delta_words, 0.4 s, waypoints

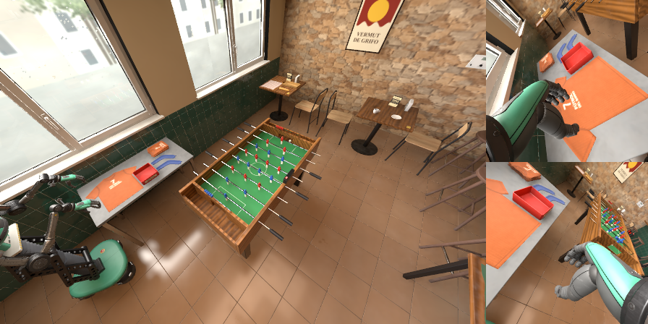R -1275 1151 595, 0 100 1, 65 -1 76, 57, tips 15 11 125, 21 83 125, 4 83 125, -12 84 122, -27 82 111. L -1568 1151 839, 0 100 1, -66 0 -75, 57, tips 15 -11 125, 21 -83 125, 4 -83 125, -12 -84 122, -27 -86 109. Base. Camera 1436, -4 74 67, 100 6 0

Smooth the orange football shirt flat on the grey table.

R left 4 down 1 away 8 tipaway 0 open 1t500500500i500500500m500500500r500500500l499503498 L left 4 down 4 away 8 tipnear 1 open 1t500500500i500500500m500501500r500500500 B506511501
